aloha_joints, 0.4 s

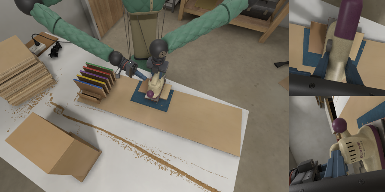R joints 96 45 -125 114 -50 -24 47, 790 -56 972, 61 76 -22, -14 -17 -98, 0. L joints 94 28 -104 99 -89 77 -135, 773 20 961, 1 1 -100, 44 90 1, 34. Torso joints 707. Base. Camera 1306 -76 1669, -49 1 -87, 8 100 -3
[1.647, 0.492, -1.822, 1.736, -1.558, 1.349, -2.359, 0.31, 1.672, 0.792, -2.179, 1.991, -0.875, -0.427, 0.822, 0.00, 0.707, 0.000, 0.000, 0.000]

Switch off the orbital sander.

[1.635, 0.477, -1.831, 1.736, -1.555, 1.336, -2.348, 0.22, 1.665, 0.808, -2.181, 1.996, -0.903, -0.424, 0.836, 0.00, 0.713, 0.000, 0.000, 0.000]
